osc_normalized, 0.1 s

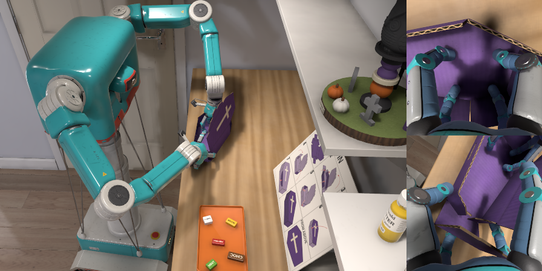R 413 -66 38, 11 75 -65, 99 -14 0, 77, tips 0 -45 122, 78 0 121, 0 45 128, -35 0 122. L 440 119 14, 1 -1 -100, -61 79 -1, 70, tips 0 42 123, 42 0 123, 0 -42 123, -42 0 123. Base. Camera 558 -1050 998, -10 74 -66, 99 14 1

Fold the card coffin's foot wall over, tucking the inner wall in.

[0.002, -0.001, 0.007, 0.098, -0.010, 0.001, -0.18, 0.000, 0.000, 0.000, 0.000, 0.000, 0.000, 0.000, 0.000, 0.000, 0.000, 0.000, 0.000, 0.000, 0.000, 0.000, 0.000, 0.000, 0.000, -0.09, 0.000, 0.000, 0.000, 0.000, 0.000, 0.000, 0.000, 0.000, 0.000, 0.000, 0.000, 0.000, 0.000, 0.000, 0.000]
